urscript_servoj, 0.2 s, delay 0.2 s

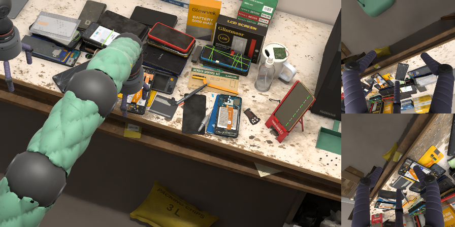R joints 5 48 17 62 -26 48 35, 682 -222 850, 10 1 -99, 40 91 5, 77. L joints -15 34 14 84 -24 56 30, 565 65 972, 0 0 -100, 0 100 0, 102. Torso joints 212. Camera -256 -566 2125, 59 14 -80, 31 -95 7
servoj([0.0795, 0.8457, 0.2969, 1.0751, -0.4466, 0.8362, 0.6049]) # right
rq_move(62) # right
servoj([-0.2613, 0.5855, 0.2508, 1.4682, -0.4143, 0.9714, 0.5192]) # left
rq_move(0) # left
set_torso([0.212])

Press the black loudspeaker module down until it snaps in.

servoj([0.0719, 0.7929, 0.3106, 1.1222, -0.4493, 0.8413, 0.6158]) # right
rq_move(0) # right
servoj([-0.2615, 0.5883, 0.2501, 1.4652, -0.4142, 0.9723, 0.5193]) # left
